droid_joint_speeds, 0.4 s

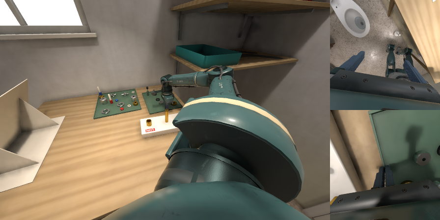R joints 97 87 -115 76 -85 72 -60, 364 -615 838, 0 0 -100, 75 -66 1, 5. L joints -6 125 38 118 -45 96 -136, 307 281 1163, 0 0 -100, 0 -100 0, 110. Torso joints 364. Base. Head -61 38. Camera 72 -75 1305, 39 -69 -61, -87 -49 0

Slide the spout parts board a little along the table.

[0.01, 0.24, 0.06, 0.41, -0.17, 0.04, 0.20, 1.00, 0.00, 0.00, 0.00, 0.00, 0.00, 0.00, 0.00, 0.00, 0.000, 0.000, 0.000, 0.000, 0.00, 0.00]
